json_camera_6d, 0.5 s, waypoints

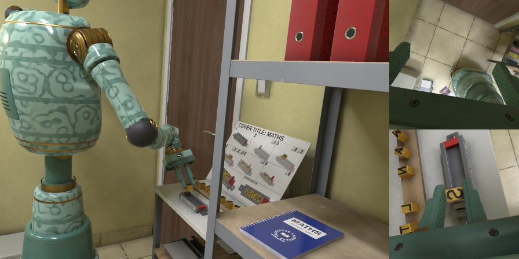R -23 199 1138, 39 86 -33, -87 22 -45, 23. L -508 -339 1635, 28 86 43, 63 17 -76, 110. Base. Camera 481, 7 -98 -19
{"right": {"position": [-0.023, 0.199, 1.138], "rotation": [0.312, -0.464, -0.829, -0.867, 0.217, -0.448], "gripper": 0.023}, "left": {"position": [-0.508, -0.339, 1.635], "rotation": [0.724, -0.484, 0.492, 0.630, 0.173, -0.757], "gripper": 0.110}, "base": [0.000, 0.000, 0.000]}

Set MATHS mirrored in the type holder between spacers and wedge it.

{"right": {"position": [-0.024, 0.210, 1.139], "rotation": [0.313, -0.464, -0.829, -0.867, 0.217, -0.449], "gripper": 0.013}, "left": {"position": [-0.508, -0.339, 1.635], "rotation": [0.724, -0.484, 0.492, 0.630, 0.173, -0.757], "gripper": 0.110}, "base": [0.000, 0.000, 0.000]}
